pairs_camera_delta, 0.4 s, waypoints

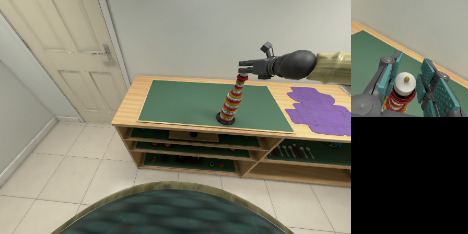R 331 -236 632, -20 -33 92, 97 -17 15, 35. Base. Camera 687, 0 -67 -74

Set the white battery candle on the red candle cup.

position x=+0 y=+7 z=+10 rotation rx=+0.0 ry=-0.1 rz=+0.0 grip=+25 | base forward=+0 left=+0 turn_left=+0.0
